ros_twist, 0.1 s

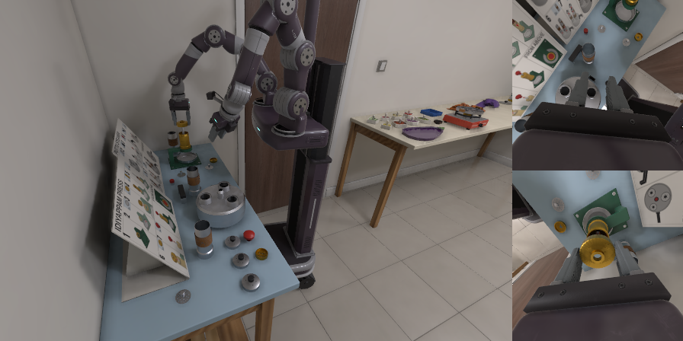R 496 -252 232, -1 0 -100, 100 -9 -1, 59. L 339 156 318, 34 -45 -82, -80 -59 0, 34. Base. Camera 376 1037 690, -19 -84 -52, -98 21 2

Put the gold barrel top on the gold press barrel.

right_twist: {linear: {x: 0.008, y: -0.007, z: -0.019}, angular: {x: 0.00, y: 0.00, z: 0.00}}
right_gripper: {position: 0.045}
left_twist: {linear: {x: 0.000, y: 0.000, z: 0.000}, angular: {x: 0.00, y: 0.00, z: 0.00}}
left_gripper: {position: 0.034}
cmd_vel: {linear: {x: 0.000, y: 0.000}, angular: {z: 0.00}}
